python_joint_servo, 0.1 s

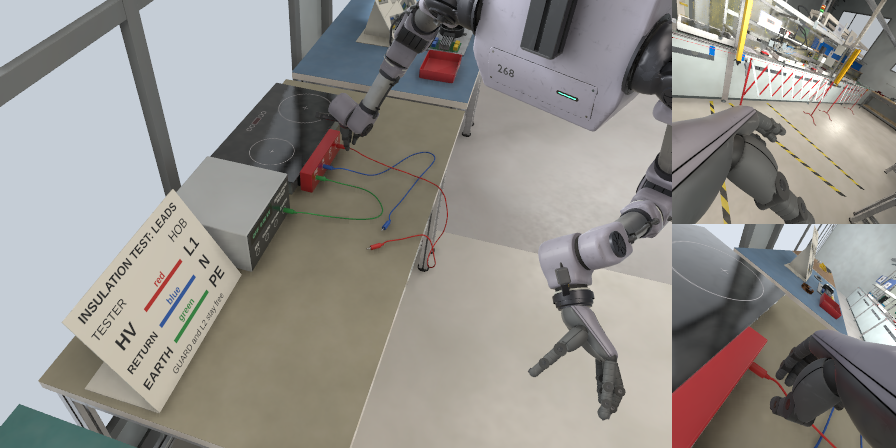R joints -47 39 64 28 -54 151, -135 -662 75, 1 -1 -100, -90 -43 0, 23, tips 14 29 124, 22 67 126, 5 67 125, -11 41 61, -27 39 55. L joints -30 2 136 134 67 -53, 361 309 330, 83 9 -55, 17 -98 9, 96, tips 15 12 123, 26 -105 124, 5 -106 125, -16 -106 122, -40 -102 103. Torso joints 762. Base. Camera 971 389 1158, -51 -52 -69, -71 71 0
right.servo_j([-0.825, 0.679, 1.118, 0.490, -0.937, 2.636])
right.gripper.move(0.023)
right.move_thumb(0.014, 0.029, 0.124)
right.move_index(0.022, 0.067, 0.126)
right.move_middle(0.005, 0.067, 0.125)
right.move_ring(-0.011, 0.041, 0.061)
right.move_little(-0.027, 0.039, 0.055)
left.servo_j([-0.530, 0.037, 2.381, 2.343, 1.172, -0.923])
left.gripper.move(0.096)
left.move_thumb(0.015, 0.012, 0.123)
left.move_index(0.026, -0.105, 0.124)
left.move_middle(0.005, -0.106, 0.125)
left.move_ring(-0.016, -0.106, 0.122)
left.move_little(-0.040, -0.102, 0.103)
torso.move(0.762)
base.move(0.000, 0.000, 0.000)

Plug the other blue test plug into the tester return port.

right.servo_j([-0.933, 0.667, 1.363, 0.391, -1.040, 2.648])
right.move_thumb(0.015, 0.028, 0.124)
right.move_index(0.022, 0.065, 0.126)
right.move_middle(0.005, 0.066, 0.125)
right.move_ring(-0.012, 0.040, 0.064)
right.move_little(-0.027, 0.038, 0.058)
left.servo_j([-0.529, 0.037, 2.382, 2.342, 1.173, -0.924])
